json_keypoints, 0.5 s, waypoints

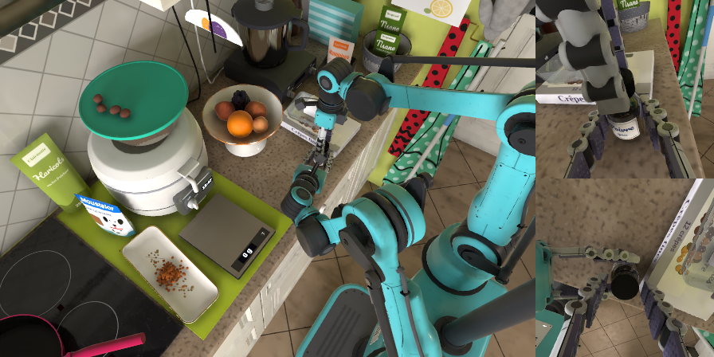R 496 -253 997, -1 0 -100, 15 -99 0, 48. L 496 -251 937, 22 -90 -38, -97 -24 0, 40. Camera 225 377 1848, 33 -43 -84, -81 -59 -2
{"right": {"points": [496.2, -252.1, 1117.5, 490.3, -219.1, 997.4, 500.8, -285.9, 997.6]}, "left": {"points": [469.8, -143.1, 982.7, 466.8, -258.2, 937.3, 525.4, -243.9, 937.2]}}

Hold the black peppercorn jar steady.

{"right": {"points": [496.2, -252.0, 1117.1, 466.2, -236.3, 997.1, 525.6, -268.8, 997.2]}, "left": {"points": [469.9, -142.2, 982.2, 470.8, -256.5, 937.4, 520.5, -244.7, 937.6]}}
